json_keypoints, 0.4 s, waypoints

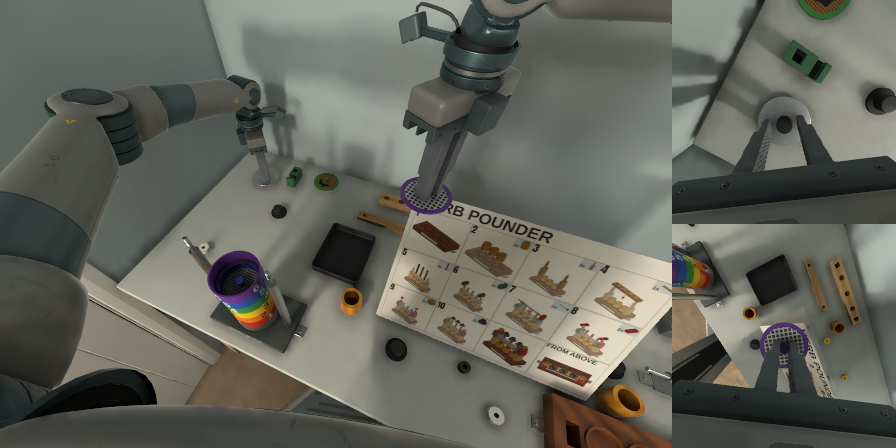R 452 -89 321, 0 -1 -100, 67 -74 0, 14. L 767 337 27, 0 0 -100, -89 -45 0, 42. Base. Head 8 52. Camera 131 11 622, 61 9 -79, 14 -99 0
{"right": {"points": [452.4, -88.7, 441.4, 440.8, -76.7, 321.4, 463.4, -101.9, 321.5]}, "left": {"points": [767.0, 336.9, 147.2, 739.5, 322.7, 27.2, 794.8, 350.4, 27.2]}, "base": [0.0, 0.0, 0.000], "head": [0.141, 0.908]}

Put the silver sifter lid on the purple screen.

{"right": {"points": [452.1, -88.7, 441.6, 442.1, -78.5, 321.6, 461.5, -100.1, 321.6]}, "left": {"points": [766.3, 337.3, 144.4, 748.2, 327.7, 24.4, 784.8, 346.1, 24.5]}}
